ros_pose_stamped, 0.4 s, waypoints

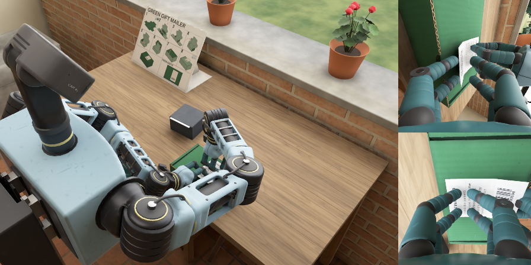R 520 -17 98, 3 0 -100, -100 1 -3, 7, tips 18 -12 131, 19 11 131, -19 12 131, -19 -12 131. L 436 -18 113, 84 0 -55, 55 -1 84, 17, tips 19 16 131, 19 -17 131, -19 -16 131, -19 16 131. Base. Camera -116 -549 1045, 52 50 -69, 69 -72 0
right_pose: {position: {x: 0.5197, y: -0.0171, z: 0.0978}, orientation: {x: -0.703, y: 0.712, z: -0.009, w: 0.011}}
right_gripper: {position: 0.0073}
right_thumb: {thumb_x: 0.0182, thumb_y: -0.0121, thumb_z: 0.1308}
right_index: {index_x: 0.0186, index_y: 0.0114, index_z: 0.1306}
right_middle: {middle_x: -0.0186, middle_y: 0.0116, middle_z: 0.1307}
right_ring: {ring_x: -0.0186, ring_y: -0.0123, ring_z: 0.1309}
left_pose: {position: {x: 0.4363, y: -0.0180, z: 0.1130}, orientation: {x: 0.625, y: 0.618, z: 0.337, w: 0.337}}
left_gripper: {position: 0.0172}
left_thumb: {thumb_x: 0.0187, thumb_y: 0.0159, thumb_z: 0.1312}
left_index: {index_x: 0.0186, index_y: -0.0175, index_z: 0.1305}
left_middle: {middle_x: -0.0186, middle_y: -0.0160, middle_z: 0.1312}
left_ring: {ring_x: -0.0186, ring_y: 0.0159, ring_z: 0.1309}
base: {forward: 0.0000, left: 0.0000, turn_left: 0.000}

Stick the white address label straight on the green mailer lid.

right_pose: {position: {x: 0.5190, y: -0.0176, z: 0.0906}, orientation: {x: -0.702, y: 0.712, z: -0.009, w: 0.009}}
right_gripper: {position: 0.0194}
right_thumb: {thumb_x: 0.0177, thumb_y: -0.0147, thumb_z: 0.1318}
right_index: {index_x: 0.0186, index_y: 0.0204, index_z: 0.1336}
right_middle: {middle_x: -0.0186, middle_y: 0.0195, middle_z: 0.1337}
right_ring: {ring_x: -0.0186, ring_y: -0.0153, ring_z: 0.1329}
left_pose: {position: {x: 0.4039, y: -0.0149, z: 0.1154}, orientation: {x: 0.625, y: 0.619, z: 0.337, w: 0.336}}
left_gripper: {position: 0.0169}
left_index: {index_x: 0.0186, index_y: -0.0166, index_z: 0.1306}
left_middle: {middle_x: -0.0186, middle_y: -0.0165, middle_z: 0.1315}
left_ring: {ring_x: -0.0186, ring_y: 0.0160, ring_z: 0.1309}
base: {forward: 0.0000, left: 0.0001, turn_left: 0.000}
